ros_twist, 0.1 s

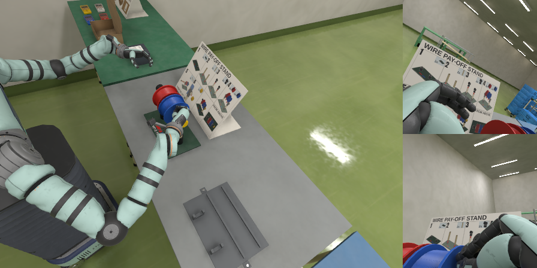R 579 -262 224, 38 82 -44, 89 -18 43, 0, tips 11 34 104, 18 40 105, 3 41 105. L 602 17 259, -19 -97 -18, -98 19 0, 45, tips 12 -10 104, 18 -68 106, 3 -68 105. Base. Camera 208 -742 833, 46 42 -78, 75 -66 9

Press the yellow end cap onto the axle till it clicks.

right_twist: {linear: {x: 0.000, y: 0.008, z: 0.002}, angular: {x: 0.00, y: 0.00, z: 0.00}}
right_gripper: {position: 0.000}
right_thumb: {thumb_x: 0.000, thumb_y: 0.000, thumb_z: 0.000}
right_index: {index_x: 0.000, index_y: 0.000, index_z: 0.000}
right_middle: {middle_x: 0.000, middle_y: 0.000, middle_z: 0.000}
left_twist: {linear: {x: 0.000, y: 0.000, z: 0.000}, angular: {x: 0.00, y: 0.00, z: 0.00}}
left_gripper: {position: 0.045}
left_thumb: {thumb_x: 0.000, thumb_y: 0.000, thumb_z: 0.000}
left_index: {index_x: 0.000, index_y: 0.000, index_z: 0.000}
left_middle: {middle_x: 0.000, middle_y: 0.000, middle_z: 0.000}
cmd_vel: {linear: {x: 0.000, y: 0.000}, angular: {z: 0.00}}
